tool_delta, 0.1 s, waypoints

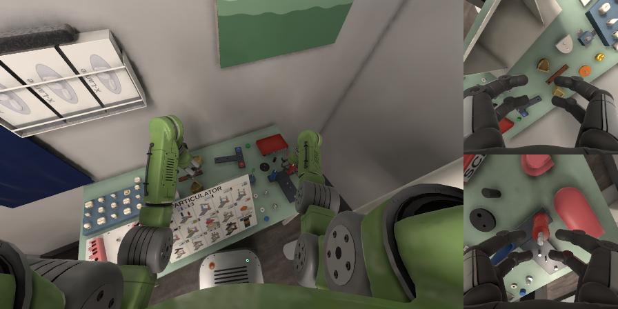R 325 805 449, 0 100 0, 96 0 -28, 41, tips 19 -28 130, 18 29 131, -18 20 131, -18 -21 131. L -191 617 335, -1 100 0, -91 -1 40, 36, tips 18 26 131, 18 -26 130, -18 -26 130, -18 26 131. Base. Head -7 56. Camera 1682, 0 83 56, 100 0 0

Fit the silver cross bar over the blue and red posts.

R494502459500500476495t500502500i500497500m500505500r500496500 L473437502501500514499t500499500i500500500m500500500r500500500 B500500500 E502500
